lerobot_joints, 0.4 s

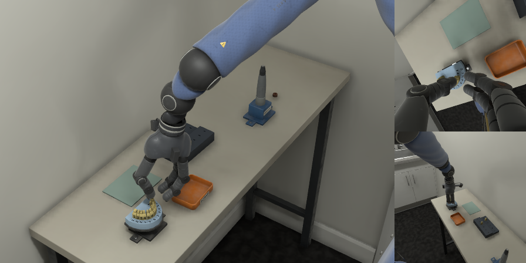R joints 133 6 -128 109 -34 23 -56, 687 150 103, 7 20 -98, -30 -93 -22, 14, tips 0 -19 177, 15 17 178, -15 18 178. Torso joints 571. Base. Camera -181 795 1126, 59 -52 -62, -67 -75 0
{"j1.pos": 132.7, "j2.pos": 5.8, "j3.pos": -128.5, "j4.pos": 109.3, "j5.pos": -34.1, "j6.pos": 23.2, "j7.pos": -56.1, "grip.pos": 9, "thumb_x.pos": 0.0, "thumb_y.pos": -18.9, "thumb_z.pos": 176.8, "index_x.pos": 15.2, "index_y.pos": 17.0, "index_z.pos": 178.0, "middle_x.pos": -15.2, "middle_y.pos": 17.7, "middle_z.pos": 178.4, "t1.pos": 571.5, "forward.pos": 0.0, "left.pos": 0.0, "turn_left.pos": 0.0}

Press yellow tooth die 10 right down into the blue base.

{"j1.pos": 132.3, "j2.pos": 5.7, "j3.pos": -128.7, "j4.pos": 109.3, "j5.pos": -34.1, "j6.pos": 22.9, "j7.pos": -56.2, "grip.pos": 9, "thumb_x.pos": 0.0, "thumb_y.pos": -18.5, "thumb_z.pos": 176.8, "index_x.pos": 15.2, "index_y.pos": 17.3, "index_z.pos": 178.5, "middle_x.pos": -15.2, "middle_y.pos": 17.6, "middle_z.pos": 178.5, "t1.pos": 571.4, "forward.pos": -0.1, "left.pos": 0.2, "turn_left.pos": 0.0}
